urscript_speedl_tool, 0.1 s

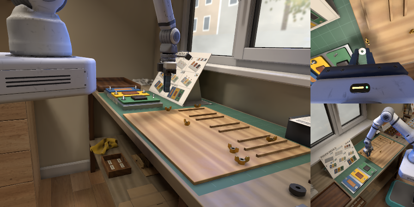R 58 168 933, 0 100 0, 18 0 -98, 21. Base. Camera 270, 1 24 97, 100 -5 0

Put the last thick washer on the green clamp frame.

speedl(in_tool([-0.065, -0.224, 0.003, 0.00, 0.00, 0.00]), a=5)
rq_move(255)
set_base([0.000, 0.000, 0.00])
